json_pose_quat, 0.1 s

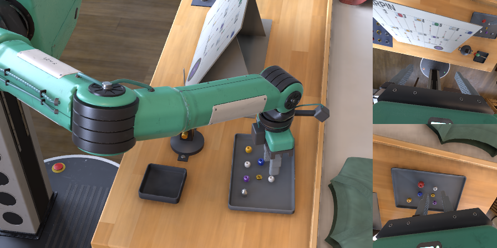R 655 -254 911, 0 0 -100, 33 -94 0, 31. L 420 80 1219, 0 0 -100, 0 -100 0, 110. Camera 652 -1160 1901, -14 70 -70, 99 16 -3
{"right": {"position": [0.655, -0.254, 0.911], "rotation": [0.000, 0.986, 0.169, 0.000], "gripper": 0.031}, "left": {"position": [0.420, 0.080, 1.219], "rotation": [0.001, -1.000, 0.000, 0.000], "gripper": 0.110}}

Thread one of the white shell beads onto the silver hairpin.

{"right": {"position": [0.657, -0.254, 0.897], "rotation": [0.001, 0.985, 0.170, 0.004]}, "left": {"position": [0.420, 0.081, 1.219]}}
